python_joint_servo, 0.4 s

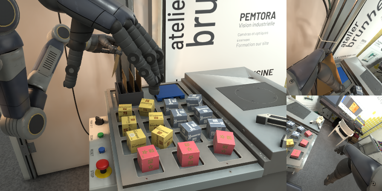R joints -83 78 47 113 -79 -100 -20, 398 -23 1040, 0 0 -100, 100 0 0, 96, tips 15 -12 123, 21 106 124, 4 106 125, -13 107 122, -28 104 102. L joints 64 4 11 123 35 -66 45, 333 551 935, 90 2 -43, 2 -100 0, 96, tips 16 17 120, 21 -114 119, 4 -113 121, -13 -112 119, -28 -108 100. Torso joints 495. Base. Camera 458 -308 1157, -5 89 -44, 100 4 -2
right.servo_j([-1.446, 1.365, 0.819, 1.976, -1.385, -1.745, -0.352])
right.gripper.move(0.096)
right.move_thumb(0.015, -0.012, 0.123)
right.move_index(0.021, 0.106, 0.124)
right.move_middle(0.004, 0.106, 0.125)
right.move_ring(-0.013, 0.107, 0.122)
right.move_little(-0.028, 0.104, 0.102)
left.servo_j([1.113, 0.078, 0.196, 2.142, 0.605, -1.147, 0.777])
left.gripper.move(0.096)
left.move_thumb(0.016, 0.017, 0.120)
left.move_index(0.021, -0.114, 0.119)
left.move_middle(0.004, -0.113, 0.121)
left.move_ring(-0.013, -0.112, 0.119)
left.move_little(-0.028, -0.108, 0.100)
torso.move(0.495)
base.move(0.000, 0.000, 0.000)

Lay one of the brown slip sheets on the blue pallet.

right.servo_j([-1.445, 1.366, 0.819, 1.978, -1.386, -1.746, -0.355])
left.servo_j([1.139, 0.440, 0.138, 1.940, 0.635, -1.559, 0.533])
left.move_thumb(0.014, 0.013, 0.121)
left.move_index(0.021, -0.107, 0.122)
left.move_ring(-0.013, -0.109, 0.120)
left.move_little(-0.028, -0.109, 0.099)
